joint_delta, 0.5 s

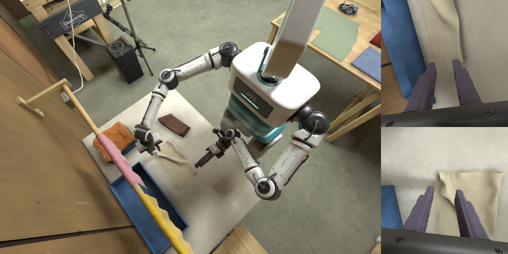R joints 76 26 -87 57 82 -81 -49, 585 -217 63, -2 1 -100, -98 17 2, 37. L joints 67 16 -114 118 6 -93 20, 440 12 79, 79 -8 -61, -61 7 -79, 30. Torso joints 401. Base. Camera 611 214 1152, -24 -35 -91, -78 62 -4

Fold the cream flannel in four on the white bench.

R500511487607478531799500 L570599538615563486469506 B500500500
